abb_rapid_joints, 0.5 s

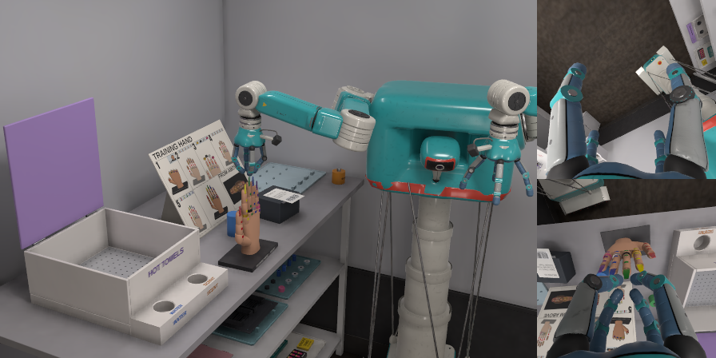R joints 98 1 93 114 81 100 142, 338 -501 270, -2 -5 -100, 50 -87 4, 17, tips 0 -15 123, 16 0 123, 0 15 123, -16 0 123. L joints 102 46 -71 83 -73 101 -30, 489 148 348, 0 0 -100, 0 -100 0, 126, tips 0 73 123, 73 0 123, 0 -73 123, -73 0 123. Torso joints 459. Base. Camera 2011 64 921, -89 -27 -36, -29 96 0
T_ROB_R: MoveAbsJ [98.1,1.3,93.1,114.2,81.5,100.0,142.3], vmax, fine, tool0;
T_ROB_R: g_MoveTo 17.1;
T_ROB_R: Set_thumb [0.0,-15.3,122.9];
T_ROB_R: Set_index [16.4,0.0,123.4];
T_ROB_R: Set_middle [0.0,15.2,122.9];
T_ROB_R: Set_ring [-15.5,0.0,123.1];
T_ROB_L: MoveAbsJ [102.3,46.5,-70.7,82.7,-73.2,101.0,-29.9], vmax, fine, tool0;
T_ROB_L: g_MoveTo 126.1;
T_ROB_L: Set_thumb [0.0,72.7,123.1];
T_ROB_L: Set_index [72.8,0.0,123.1];
T_ROB_L: Set_middle [0.0,-72.8,123.1];
T_ROB_L: Set_ring [-72.8,0.0,123.1];
Set_torso [458.7];
Set_base [0.0,0.0,0.0];

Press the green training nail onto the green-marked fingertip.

T_ROB_R: MoveAbsJ [106.9,3.2,83.5,114.1,68.0,106.5,138.3], vmax, fine, tool0;
T_ROB_R: g_MoveTo 17.0;
T_ROB_R: Set_thumb [0.0,-15.6,122.2];
T_ROB_R: Set_index [16.1,0.0,123.6];
T_ROB_R: Set_middle [0.0,14.5,123.0];
T_ROB_R: Set_ring [-15.9,0.0,123.2];
